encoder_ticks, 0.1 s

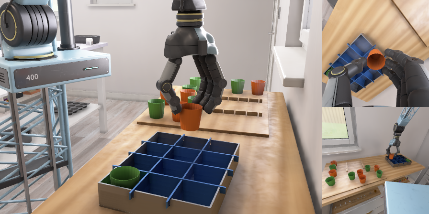R joints -8 25 3 114 0 40 -57, 639 109 140, 1 3 -100, 39 92 3, 49, tips 0 -35 176, 30 33 178, 0 37 178, -30 33 178. Torso joints 544. Camera 1111 -466 356, -67 68 -29, 71 70 0
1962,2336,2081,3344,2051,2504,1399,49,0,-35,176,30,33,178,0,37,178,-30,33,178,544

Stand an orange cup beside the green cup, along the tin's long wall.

2010,2334,2066,3351,2058,2501,1333,34,0,-32,175,30,33,178,0,33,178,-30,33,178,544
